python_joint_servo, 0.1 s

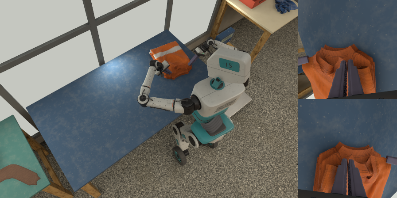R joints 67 47 -60 100 -77 77 -134, 470 -101 86, -1 61 -79, -2 79 61, 4. L joints 71 49 -65 99 -74 75 -135, 471 104 86, -1 -62 -79, 1 79 -62, 4. Torso joints 271. Base. Camera -452 848 1684, 42 -25 -87, -47 -88 3
right.servo_j([1.171, 0.828, -1.047, 1.743, -1.347, 1.346, -2.343])
right.gripper.move(0.004)
left.servo_j([1.232, 0.852, -1.131, 1.733, -1.296, 1.305, -2.357])
left.gripper.move(0.004)
torso.move(0.271)
base.move(0.000, 0.000, 0.000)

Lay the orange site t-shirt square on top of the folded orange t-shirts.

right.servo_j([1.168, 0.829, -1.046, 1.742, -1.345, 1.344, -2.345])
right.gripper.move(0.006)
left.servo_j([1.233, 0.852, -1.132, 1.733, -1.297, 1.306, -2.356])
left.gripper.move(0.007)
